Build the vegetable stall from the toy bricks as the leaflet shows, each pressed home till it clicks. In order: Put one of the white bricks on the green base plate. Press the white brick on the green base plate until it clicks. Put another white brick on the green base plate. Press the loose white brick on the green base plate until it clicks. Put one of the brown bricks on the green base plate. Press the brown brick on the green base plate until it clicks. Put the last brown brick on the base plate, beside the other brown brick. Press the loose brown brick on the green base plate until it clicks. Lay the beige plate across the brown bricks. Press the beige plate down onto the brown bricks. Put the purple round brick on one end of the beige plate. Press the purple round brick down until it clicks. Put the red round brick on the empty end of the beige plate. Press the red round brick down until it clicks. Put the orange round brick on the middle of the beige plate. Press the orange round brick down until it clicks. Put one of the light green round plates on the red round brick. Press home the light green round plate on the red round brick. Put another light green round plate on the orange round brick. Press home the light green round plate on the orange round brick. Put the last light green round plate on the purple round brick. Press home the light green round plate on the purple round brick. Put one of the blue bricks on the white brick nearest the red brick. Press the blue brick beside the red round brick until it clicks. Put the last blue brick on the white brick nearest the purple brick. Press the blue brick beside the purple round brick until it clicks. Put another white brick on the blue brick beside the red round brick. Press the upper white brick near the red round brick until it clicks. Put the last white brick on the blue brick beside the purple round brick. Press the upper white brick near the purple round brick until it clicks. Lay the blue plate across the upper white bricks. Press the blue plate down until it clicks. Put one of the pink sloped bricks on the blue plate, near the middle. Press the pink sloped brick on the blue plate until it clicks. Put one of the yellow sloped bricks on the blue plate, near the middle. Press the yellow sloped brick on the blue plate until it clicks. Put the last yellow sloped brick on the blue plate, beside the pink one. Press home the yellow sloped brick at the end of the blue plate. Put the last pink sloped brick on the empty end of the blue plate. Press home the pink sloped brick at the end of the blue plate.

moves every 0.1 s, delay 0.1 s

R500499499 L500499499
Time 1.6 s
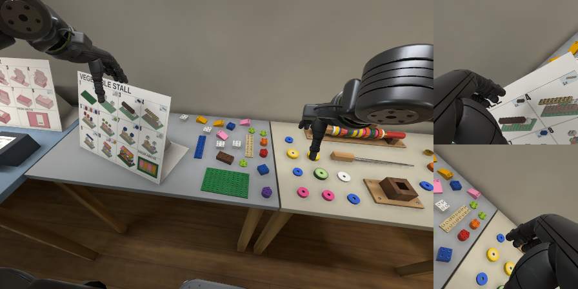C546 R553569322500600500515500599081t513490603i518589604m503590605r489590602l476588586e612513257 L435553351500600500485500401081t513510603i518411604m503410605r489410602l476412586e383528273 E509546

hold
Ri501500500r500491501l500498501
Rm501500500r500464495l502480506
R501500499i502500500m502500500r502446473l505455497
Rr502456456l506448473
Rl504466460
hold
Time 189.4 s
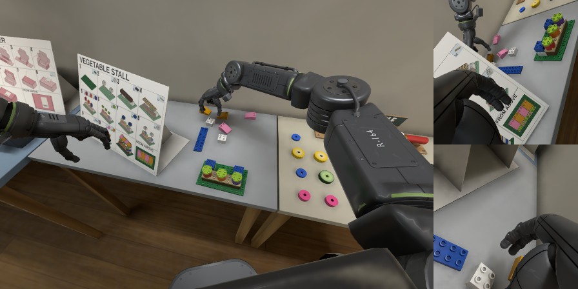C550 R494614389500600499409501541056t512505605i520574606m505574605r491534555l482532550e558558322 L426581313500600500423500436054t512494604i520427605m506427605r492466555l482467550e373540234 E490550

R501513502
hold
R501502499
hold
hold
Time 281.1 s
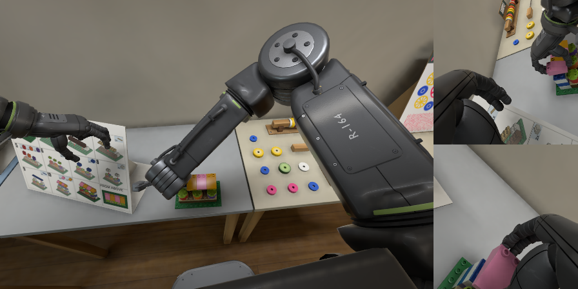C550 R472622318501600500491500600044t513507604i520564605m506563605r491535548l482534544e532535318 L426581313500600500423500436054t512494604i520427605m506427605r492466555l482467550e373539235 E490550

R503514499e498512502
R502509499e498508501
R501506499
R501504499
R501504499
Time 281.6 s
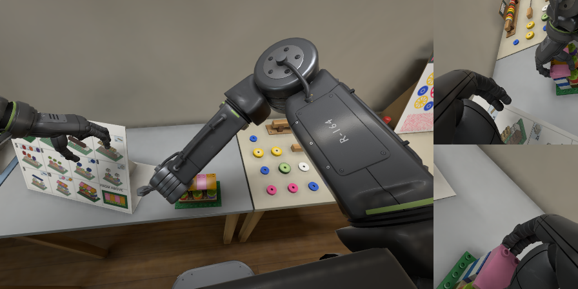C550 R473626318501600500491500600044t513507604i520564605m506563605r491535548l482534544e531539319 L426581313500600500423500436054t512494604i520427605m506427605r492466555l482467550e373539235 E490550

R501504499
hold
hold
hold
hold
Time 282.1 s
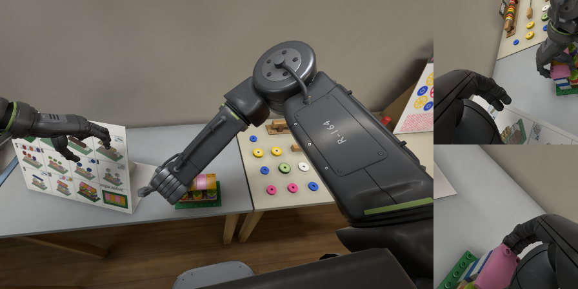C550 R472627318501600500491500600045t512506604i520564606m506563605r491535548l482534544e531539319 L426581313500600500423500436054t512494604i520427605m506427605r492466555l482467550e373539235 E490550

Rt500504500i500498500m500498500
R501500499t500501500i500500501m500499500
Rt500499500i500501500m500501500
R501498499t500498500i500502500m500502500
R501491499t500498500i500502499m500503500
R501484499t500497500i500503500m500503500
R502476497t500496500i500508500m500509500r500500502l500499502e501478495
R502473494t500499500l500499503e501475494
R502479487t500501500r500499505
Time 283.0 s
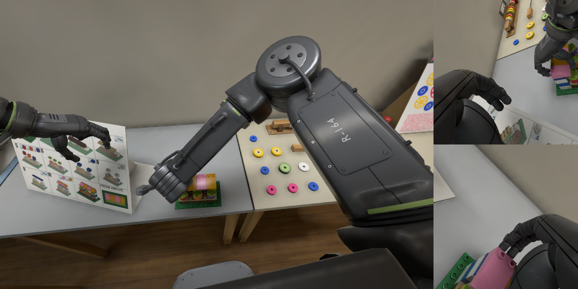C550 R473623317501600500491500600056t512502604i520570605m506570605r491535549l482534545e532534318 L426581313500600500423500436054t512494604i520427605m506427605r492466555l482467550e373539235 E490550

R502488481t500502500i500502500e498495498
R502498481t500502500r500499504l500500501e498510502
R502506486r500500502l501500501e499517504
R501510492r500500502l501500501
R501512496l501500501
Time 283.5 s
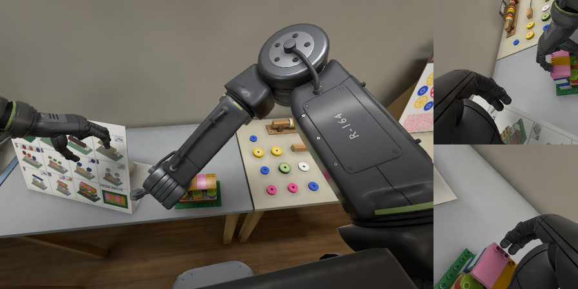C550 R473620312501600500491500600057t512504604i520574605m506574605r491534554l482533548e531536318 L426581313500600500423500436054t512494604i520427605m506427605r492466555l482467550e373539235 E490550

R501512498l500500501
R501513498l500500501
R501515498l500500501
R501518498l500500501
Rm500498501e499515502
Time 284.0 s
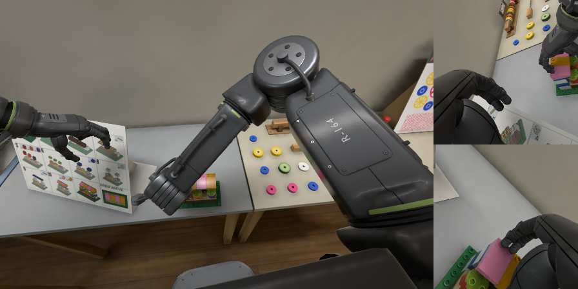C550 R472622312500600503491498600058t512504604i520574605m505575604r491534556l482533549e530538319 L426580314500600500423500436054t512494604i520427605m506427605r492466555l482467550e373539236 E490550

R502516500m500498502
R502509500i500499501
R502501500495500499500l501500501e503497500
R502493500e503485498
R502486499i500499501m500498502
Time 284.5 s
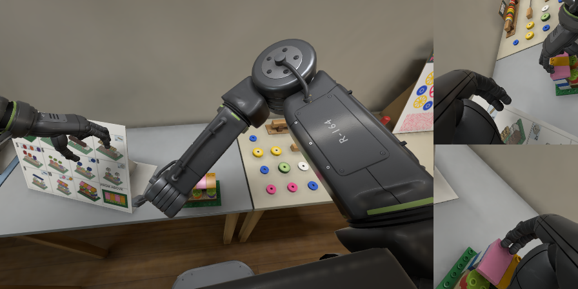C550 R473622312500600503491497600057t512504604i520574605m505575605r491534556l482533550e530537319 L426580314500600500423500436054t512494604i520427605m506427605r492466555l482467550e373539236 E490550

R502486499m500498502
Ri501500500m500499500
R501494498i500501499m500501499
hold
hold
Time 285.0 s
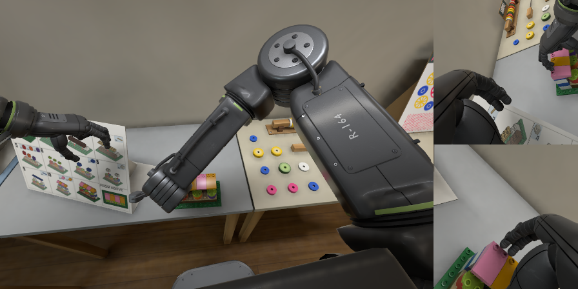C550 R473618311500600500491500600056t512504604i520574606m505573606r491534556l482533550e531534318 L426580313500600500423500436054t512494604i520427605m506427605r492466555l482467550e373539235 E490550

hold
R501487499t500498500i500502500m500503500e498482494
R501473498t500492500i500508500m500508500e500466489
R500455497t500489500i500510501m500511500e502447481
R498443493e504440474
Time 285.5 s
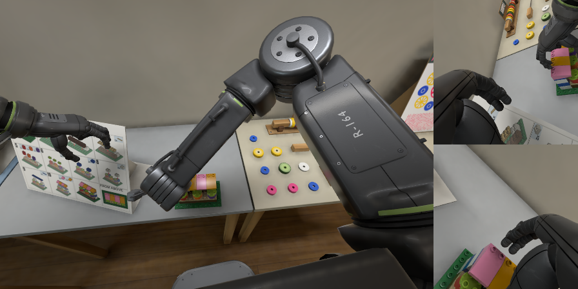C550 R473614311500600500491500600067t512500605i520579605m505579606r491534556l482533550e531525315 L426581313500600500423500436054t512494604i520427605m506427605r492466555l482467550e373539234 E490550

R493436484i500504500e503442471
R488438473e500455474
R482454461e488479483
R478475455e475493486
R480495459e469501488
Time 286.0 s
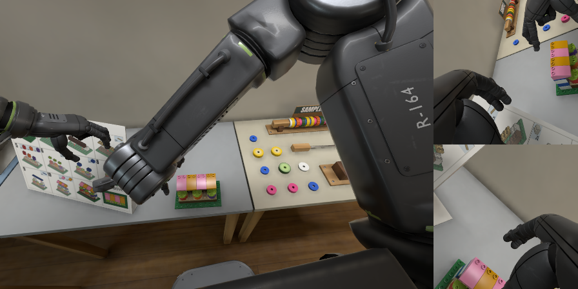C550 R468592303500600500491500600080t512493604i520586605m505585605r491534556l482533550e529510306 L426581313500600500423500436054t512494604i520427605m506427605r492466555l482467550e373539235 E490550

R485506468e471504490
R492507480e481504494
R497505490e490503497
hold
hold
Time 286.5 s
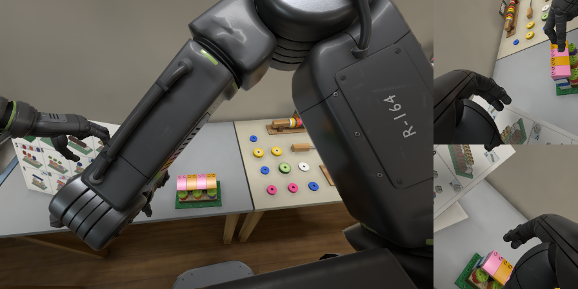C550 R464593293501600500491500600080t512493604i520586605m505585605r491534556l482533550e522511303 L426581313500600500423500436054t512494604i520427605m506427605r492466555l482467550e373539235 E490550

R501500499500500501500
hold
hold
hold
hold
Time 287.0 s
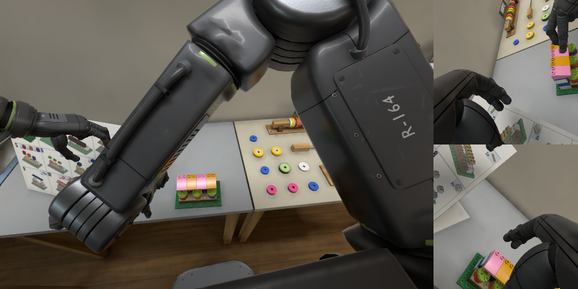C550 R463593293500600500491500600080t512493604i520586605m505585605r491534556l482533550e522511303 L426580313500600500423500436054t512494604i520427605m506427605r492466555l482467550e373539235 E490550

hold
hold
hold
hold
hold
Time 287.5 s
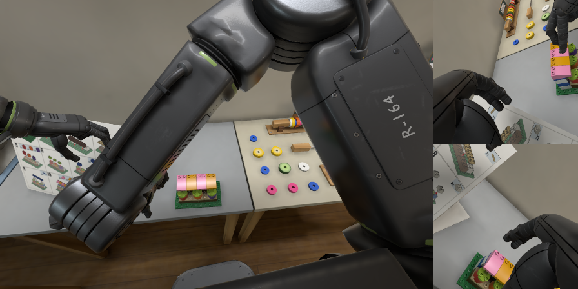C550 R463593293500600500491500600080t512493604i520586605m505585605r491534556l482533550e522511303 L426580313500600500423500436054t512494604i520427605m506427605r492466555l482467550e373539235 E490550

done
